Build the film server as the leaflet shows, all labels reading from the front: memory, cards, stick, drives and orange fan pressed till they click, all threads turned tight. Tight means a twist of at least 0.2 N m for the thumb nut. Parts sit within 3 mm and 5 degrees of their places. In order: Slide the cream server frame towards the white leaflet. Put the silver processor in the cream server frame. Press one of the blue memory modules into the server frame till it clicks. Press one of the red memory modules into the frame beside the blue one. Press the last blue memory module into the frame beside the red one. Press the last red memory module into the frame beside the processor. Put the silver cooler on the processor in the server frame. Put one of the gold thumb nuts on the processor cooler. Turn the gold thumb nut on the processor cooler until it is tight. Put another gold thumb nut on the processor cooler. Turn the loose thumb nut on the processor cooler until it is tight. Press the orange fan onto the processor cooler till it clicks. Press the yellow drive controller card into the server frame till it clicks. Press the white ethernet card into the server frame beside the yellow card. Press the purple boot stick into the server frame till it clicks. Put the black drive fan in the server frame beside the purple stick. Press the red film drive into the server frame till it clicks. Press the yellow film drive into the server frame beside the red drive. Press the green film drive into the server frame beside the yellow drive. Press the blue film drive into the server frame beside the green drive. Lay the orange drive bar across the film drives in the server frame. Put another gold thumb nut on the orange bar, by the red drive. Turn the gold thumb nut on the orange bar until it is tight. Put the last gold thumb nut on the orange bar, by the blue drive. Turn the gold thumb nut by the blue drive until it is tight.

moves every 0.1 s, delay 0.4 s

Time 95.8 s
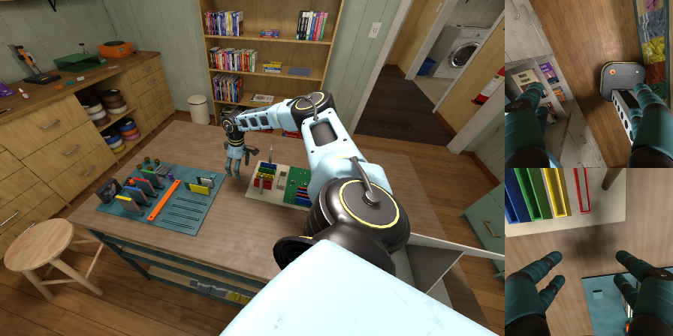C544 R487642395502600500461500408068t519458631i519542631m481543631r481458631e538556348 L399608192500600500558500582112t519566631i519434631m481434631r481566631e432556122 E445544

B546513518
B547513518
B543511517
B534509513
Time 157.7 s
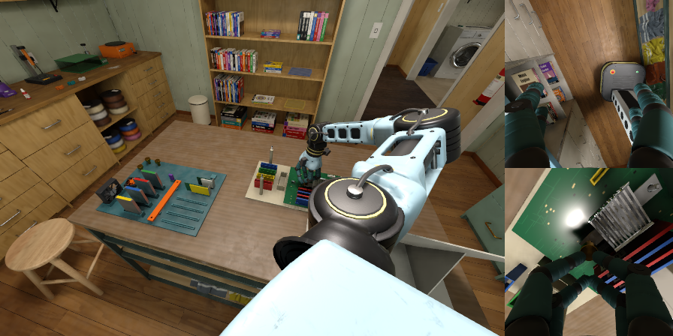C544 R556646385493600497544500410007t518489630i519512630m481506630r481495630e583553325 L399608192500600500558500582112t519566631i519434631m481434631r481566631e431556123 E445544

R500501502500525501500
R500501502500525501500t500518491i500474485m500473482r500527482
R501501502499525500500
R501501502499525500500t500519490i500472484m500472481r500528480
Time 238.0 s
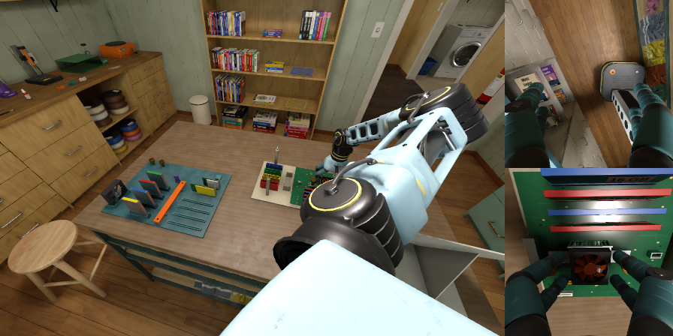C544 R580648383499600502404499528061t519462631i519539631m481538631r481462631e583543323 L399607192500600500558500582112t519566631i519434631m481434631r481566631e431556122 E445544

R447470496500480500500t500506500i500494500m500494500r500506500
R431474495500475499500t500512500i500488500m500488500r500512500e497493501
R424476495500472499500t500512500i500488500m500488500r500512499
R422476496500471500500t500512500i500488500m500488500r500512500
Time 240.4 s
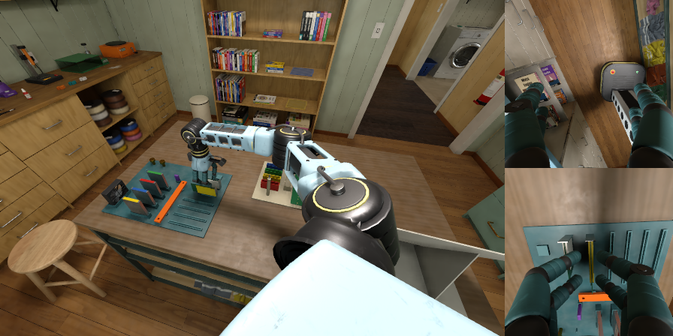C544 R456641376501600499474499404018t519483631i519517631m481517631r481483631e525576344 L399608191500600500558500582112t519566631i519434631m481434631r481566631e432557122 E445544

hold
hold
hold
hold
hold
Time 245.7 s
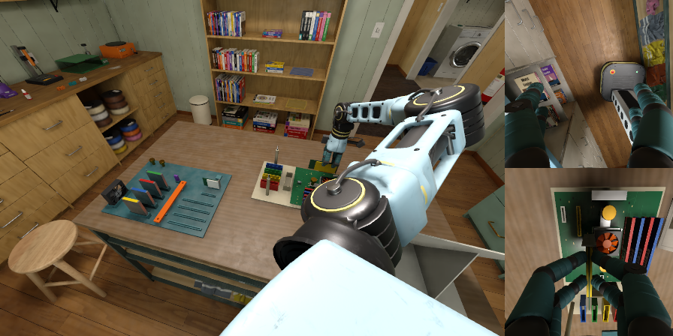C544 R584634392499600500473499404001t519492630i519509631m481509631r481492630e583544324 L399608192500600500558500582112t519566631i519434631m481434631r481566631e431556122 E445544

hold
hold
hold
hold
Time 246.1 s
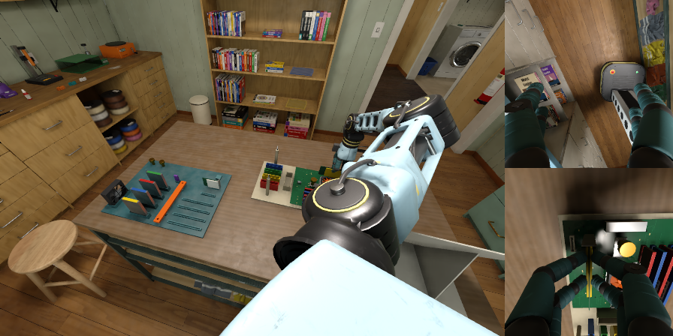C544 R593643393500600500472500404001t519492630i519509631m481509631r481492630e580550328 L399607192500600500558500582112t519566631i519434631m481434631r481566631e431556122 E445544

hold
hold
R498499499
hold
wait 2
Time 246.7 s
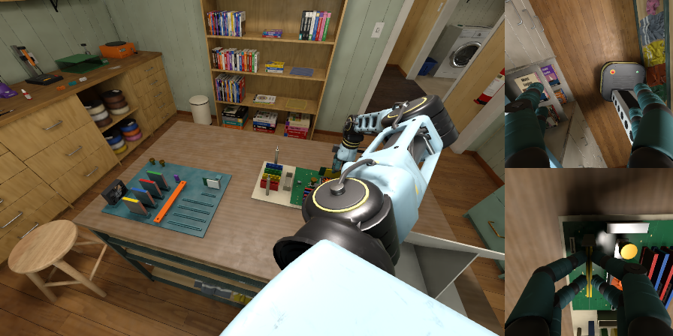C544 R593643393500600500472500404001t519492630i519509631m481509631r481492630e580550328 L399608192500600500558500582112t519566631i519434631m481434631r481566631e431556122 E445544

hold
R500500498
R501502498501499501500
R501504498
R501505498
R500505499
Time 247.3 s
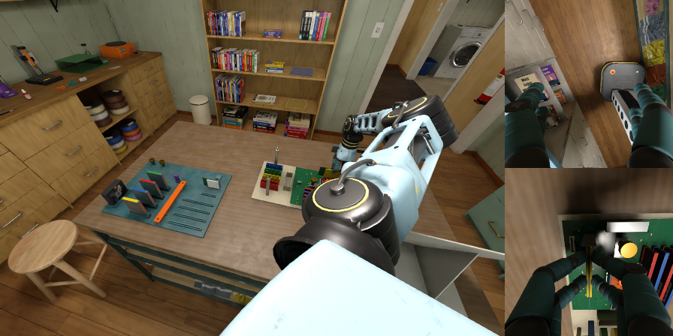C544 R592643393500600500472500404001t519492630i519509631m481509631r481492630e580550328 L399608192500600500558500582112t519566631i519434631m481434631r481566631e431556122 E445544

R500505499
R500506499
R500507499
R500508500
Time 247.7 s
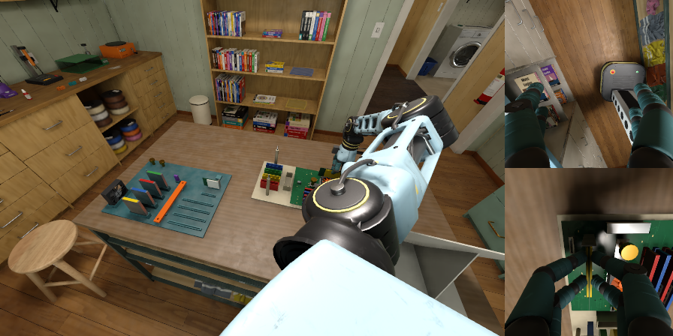C544 R592645393499600501473501404001t519492630i519509631m481509631r481492630e580550328 L399608192500600500558500582112t519566631i519434631m481434631r481566631e431556122 E445544

R500510500
R500512500t500521488m500465474
R500513500
R500514501t500523486m500466476
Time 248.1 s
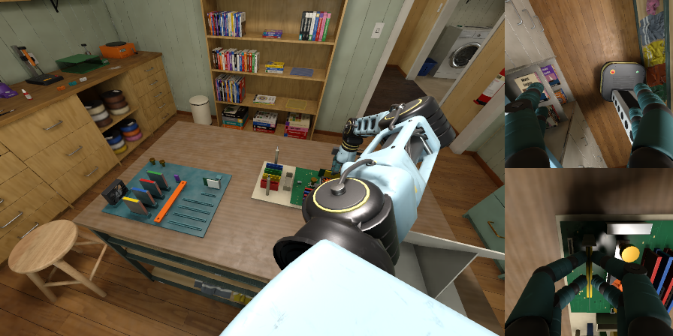C544 R593646394499600502473501404001t519492630i519509631m481509631r481492630e579551330 L399608192500600500558500582112t519566631i519434631m481434631r481566631e431557123 E445544

R501502501
hold
R501502501
R500502500
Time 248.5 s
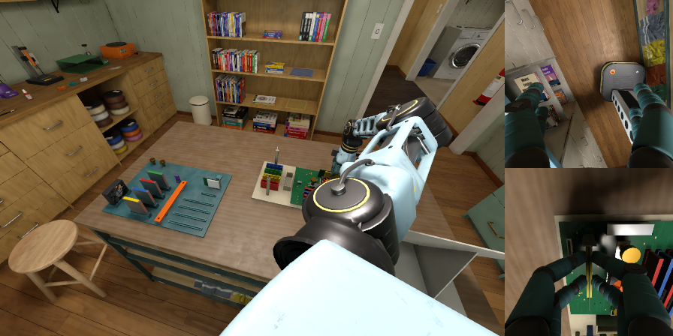C544 R593647394499600502473502404001t519492630i519509630m481509630r481492630e579552331 L399608192500600500558500582112t519566631i519434631m481434631r481566631e432557123 E445544

hold
hold
hold
Rt500518490i500472483m500473483r500527483
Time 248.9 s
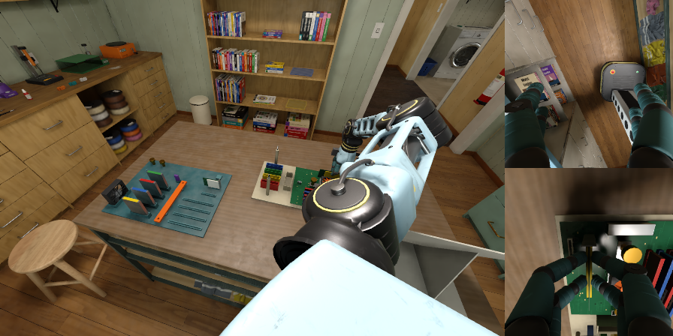C544 R593647393499600501473501404001t519492630i519509630m481509630r481492630e579552329 L399608192500600500558500582112t519566631i519434631m481434631r481566631e431556123 E445544

R500501499t500506498i500490496m500490496r500510496
Rt500499500i500501500m500501500r500499500
Rt500497500i500503500m500503500r500497500
Rt500497500i500503500m500503500r500497500
hold
Rt500499500
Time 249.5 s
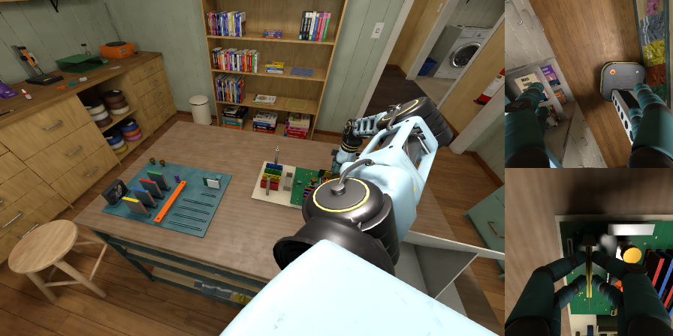C544 R593647393499600501473501404004t519490630i519510631m481510631r481490631e579551329 L399608192500600500558500582112t519566631i519434631m481434631r481566631e431556123 E445544

Rt500498500i500502500m500502500r500498500
R499497499i500502500m500502500r500498500
R498485499t500498500m500502500r500498500
R494473499t500497500i500503500m500503500r500497500
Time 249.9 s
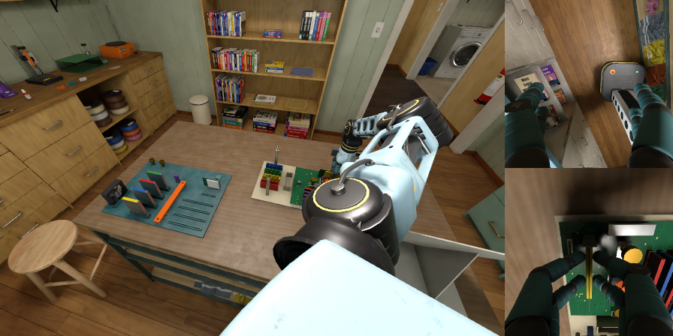C544 R593647393499600501473501404010t519487630i519513631m481513631r481487631e579551329 L399607192500600500558500582112t519566631i519434631m481434631r481566631e431556122 E445544

R474470498t500497500
R451475496t500498501
R433482495
R425486495
R423488495e496497504
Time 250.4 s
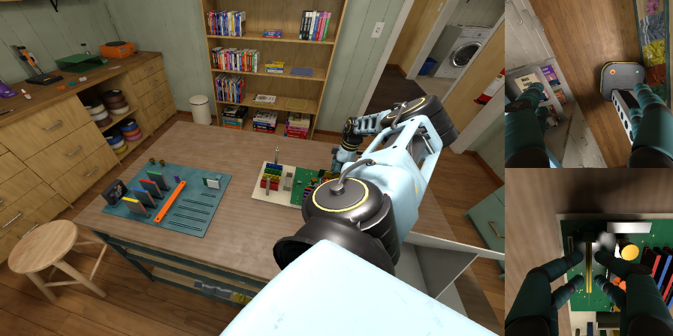C544 R591642393499600501473501404015t519484630i519516631m481516631r481485631e581548326 L399607192500600500558500582112t519566631i519434631m481434631r481566631e431556122 E445544

R422489495499500500500
R422489495
R423489495
R423490494
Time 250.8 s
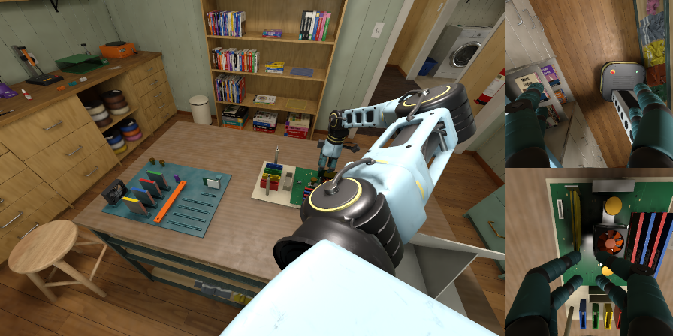C544 R570636392500600502473501404018t519483631i519517631m481517631r481483631e581543326 L399608192500600500558500582112t519566631i519434631m481434631r481566631e431556123 E445544

R423490494500499501500
R423490494
R423492494
R423497495
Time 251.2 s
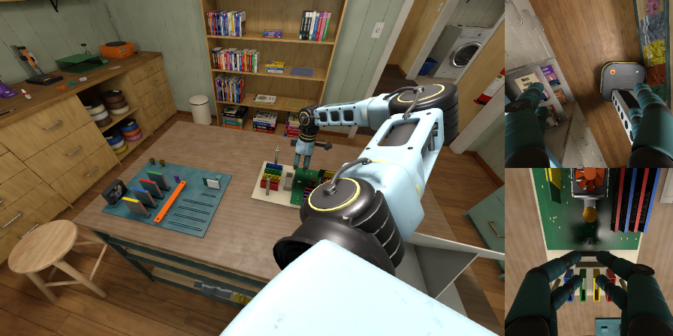C544 R544632391501600501473501404018t519483631i519517631m481517631r481483631e577546330 L399608192500600500558500582112t519566631i519434631m481434631r481566631e431556122 E445544

R423502495500500500500
R423507494
R423509494
R424511494e443528515
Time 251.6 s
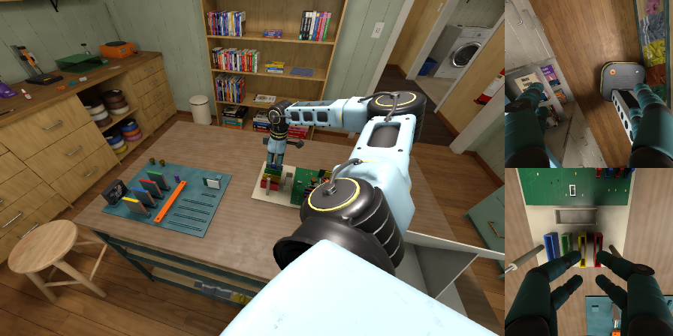C544 R518630389500600501474501404018t519483631i519517631m481517631r481483631e568554338 L399608192500600500558500582112t519566631i519434631m481434631r481566631e431556122 E445544

R424511494
R424511494
R427513495500499500500
R443518496
